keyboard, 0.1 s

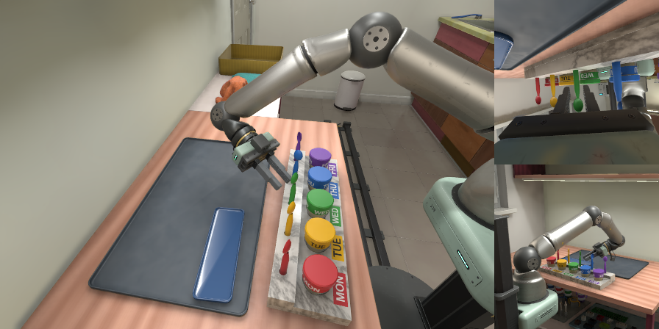R 83 398 427, 62 39 -68, 74 0 67, 25. Base. Camera 491, 0 63 77, 100 -1 0

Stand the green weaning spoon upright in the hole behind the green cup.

> a5 r15 w5 i2 j2
